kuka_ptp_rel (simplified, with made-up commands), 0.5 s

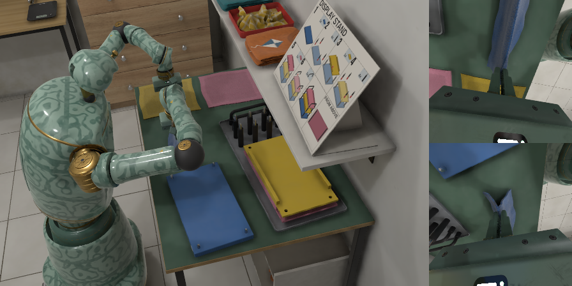R joints 121 19 -89 116 -109 96 -22, 444 7 116, 1 17 -98, -100 2 -1, 4. L joints 128 62 -97 130 135 -99 8, 447 211 116, 1 -17 -99, -100 1 -1, 4. Torso joints 124. Base. Camera 364 -1288 1237, 12 73 -67, 97 -22 -7

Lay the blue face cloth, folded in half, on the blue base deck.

R: PTP_REL {A1 5.27, A2 6.50, A3 2.70, A4 -0.39, A5 5.46, A6 4.69, A7 -8.57}
R: GRIP(1.6)
L: PTP_REL {A1 5.69, A2 -8.58, A3 1.99, A4 -5.54, A5 8.00, A6 -2.62, A7 4.99}
L: GRIP(0.0)
